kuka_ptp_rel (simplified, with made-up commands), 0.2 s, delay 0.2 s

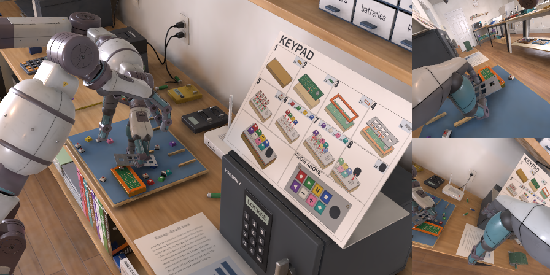R joints 12 78 68 122 88 -98 20, 498 -546 340, 0 0 -100, 100 0 0, 119, tips 21 -14 152, 30 130 154, 6 130 155. L joints 116 15 -91 101 100 -39 -9, 559 -300 42, -24 -24 -94, -4 97 -24, 28, tips 23 -24 138, 24 -91 138, 9 -54 90. Torso joints 278. Camera 243 -1536 1018, 34 75 -57, 92 -40 1

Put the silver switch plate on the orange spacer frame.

L: GRIP(20.2)
L: SET_thumb({thumb_x 0.3, thumb_y -2.1, thumb_z -2.5})
L: SET_index({index_x 1.1, index_y 3.9, index_z -1.7})
L: SET_middle({middle_x 0.0, middle_y 0.1, middle_z 2.7})
